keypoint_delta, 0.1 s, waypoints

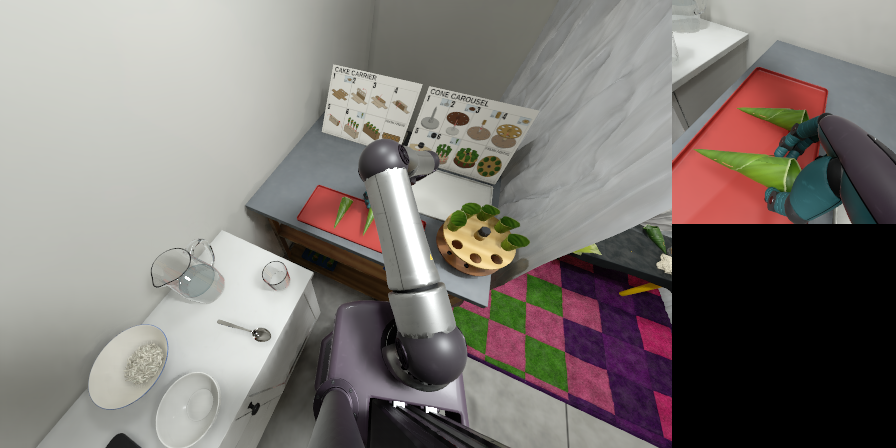R 151 695 511, -18 90 -39, -91 0 42, 34, tips 15 22 124, 23 70 125, 6 72 125, -10 43 56, -22 41 51. Base. Head 8 58. Camera 760, 0 85 53, 100 0 0

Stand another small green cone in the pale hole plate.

R546392416515523584539520567t500510498i499495499m500495499r501500500l500500500 B500501500 E497499
